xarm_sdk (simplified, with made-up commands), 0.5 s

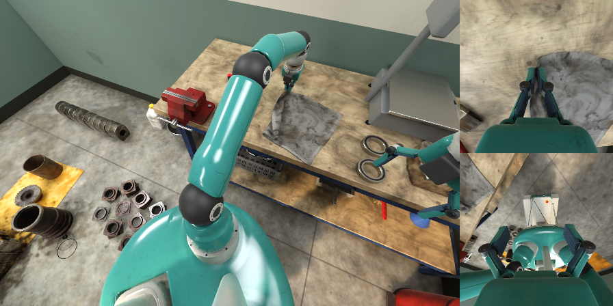R 435 54 263, 0 0 -100, 0 -100 0, 96. L 570 587 51, 25 17 -95, 60 -80 2, 5. Camera 85 63 595, 18 47 -86, 93 -36 0
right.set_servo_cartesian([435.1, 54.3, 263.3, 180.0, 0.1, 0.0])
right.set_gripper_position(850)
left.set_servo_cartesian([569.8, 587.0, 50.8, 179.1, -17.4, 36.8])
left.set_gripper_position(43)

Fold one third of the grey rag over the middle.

right.set_servo_cartesian([435.0, 54.4, 263.2, 180.0, 0.0, 0.0])
left.set_servo_cartesian([614.6, 543.1, 71.9, 178.7, -21.5, 42.8])
left.set_gripper_position(0)
